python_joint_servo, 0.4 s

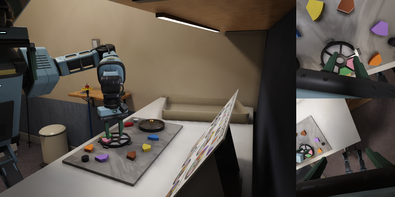R joints 155 5 -89 76 -59 101 -106, 463 27 1120, 0 0 -100, 0 -100 0, 110. L joints -22 113 42 118 95 -71 19, 440 371 838, 1 0 -100, -42 -91 0, 44. Torso joints 341. Base. Camera 1040 -140 1200, -61 75 -26, 78 63 -1
right.servo_j([2.697, 0.092, -1.560, 1.324, -1.025, 1.761, -1.852])
right.gripper.move(0.110)
left.servo_j([-0.384, 1.964, 0.726, 2.057, 1.658, -1.241, 0.335])
left.gripper.move(0.044)
torso.move(0.341)
base.move(0.000, 0.000, 0.000)

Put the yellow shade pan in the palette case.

right.servo_j([2.698, 0.091, -1.560, 1.323, -1.024, 1.761, -1.852])
left.servo_j([-0.535, 2.157, 0.802, 1.615, 1.831, -1.206, -0.290])
